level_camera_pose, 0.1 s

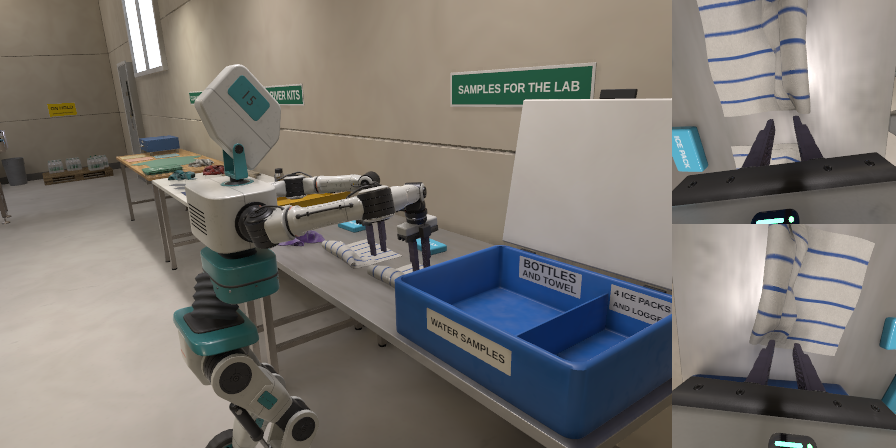R 236 596 1462, 8 100 5, 85 -10 52, 34. L 114 595 1666, 8 100 5, -85 10 -53, 34. Base. Camera 687, -2 28 96, 100 7 0
R559649616508600505585490552034 L529649666508600505415510447034 B500500500

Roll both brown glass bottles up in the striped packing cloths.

R559647616507600505585491552034 L528647667507600504415509447034
